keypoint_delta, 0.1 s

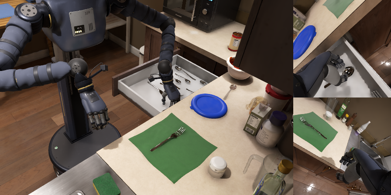R -134 718 719, 0 100 0, 66 0 -76, 34, tips 15 22 125, 21 71 126, 4 71 125, -12 72 122, -27 74 109. L 175 918 1064, -12 98 14, -63 -18 76, 27, tips 15 -26 124, 21 -68 126, 4 -68 125, -12 -69 122, -28 -71 109. Base. Camera 1741, 4 63 77, 100 -7 0

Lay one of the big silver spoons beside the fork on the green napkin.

R500500500503500497497500503t500500500i500500500m500500500r500499500l500500500 L506514498503501497498499504r500501500l500500500 B500500500
